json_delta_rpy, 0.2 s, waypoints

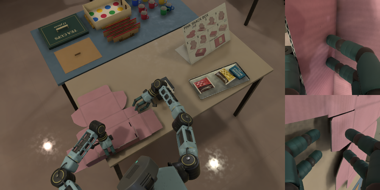R 606 -224 797, 0 75 -66, 0 66 75, 34, tips 19 -25 131, 19 26 131, -19 25 131, -19 -25 131. L 405 55 800, -40 -6 -92, 92 -2 -40, 0, tips 19 -2 128, 19 -16 129, -19 -17 129, -19 -3 125. Base. Camera -121 79 2224, 47 -22 -85, -46 -89 -2

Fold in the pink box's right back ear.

{"right": {"position": {"x": 0.2, "y": 1.5, "z": -1.9}, "rotation": {"roll": -0.2, "pitch": -0.1, "yaw": -0.2}, "index": {"index_x": 0.0, "index_y": 0.5, "index_z": 0.0}, "middle": {"middle_x": 0.0, "middle_y": 0.1, "middle_z": -0.1}, "ring": {"ring_x": 0.0, "ring_y": 0.8, "ring_z": 0.0}}, "left": {"position": {"x": 0.0, "y": 0.9, "z": 4.9}, "rotation": {"roll": -1.8, "pitch": 0.4, "yaw": 0.0}, "thumb": {"thumb_x": -0.1, "thumb_y": -14.8, "thumb_z": -10.3}, "index": {"index_x": 0.0, "index_y": 26.4, "index_z": -13.5}, "middle": {"middle_x": 0.0, "middle_y": 22.4, "middle_z": -10.4}, "ring": {"ring_x": 0.0, "ring_y": -18.2, "ring_z": -13.8}}, "base": {"forward": 0.1, "left": -0.1, "turn_left": 0.0}}
